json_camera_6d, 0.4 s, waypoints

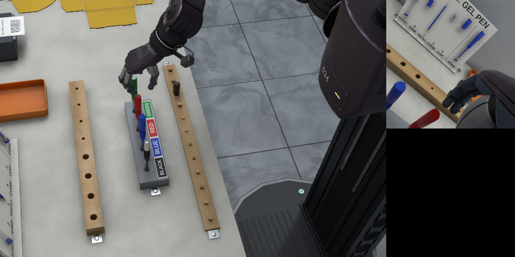R -120 -96 1273, -6 62 78, -97 14 -18, 31, tips 13 17 105, 20 61 105, 5 61 105, -8 34 55, -17 33 50. Base. Camera 1146, 6 -60 -80
{"arm": {"position": [-0.120, -0.096, 1.273], "rotation": [0.219, 0.771, -0.598, -0.974, 0.138, -0.179], "gripper": 0.031, "thumb": [0.013, 0.017, 0.105], "index": [0.020, 0.061, 0.105], "middle": [0.005, 0.061, 0.105], "ring": [-0.008, 0.034, 0.055], "little": [-0.017, 0.033, 0.050]}, "base": [0.000, 0.000, 0.000]}

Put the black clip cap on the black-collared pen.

{"arm": {"position": [-0.073, -0.146, 1.328], "rotation": [0.218, 0.771, -0.598, -0.974, 0.139, -0.177], "gripper": 0.032, "thumb": [0.013, 0.017, 0.105], "index": [0.020, 0.061, 0.105], "middle": [0.005, 0.062, 0.105], "ring": [-0.008, 0.034, 0.055], "little": [-0.018, 0.033, 0.049]}, "base": [0.000, 0.000, 0.000]}
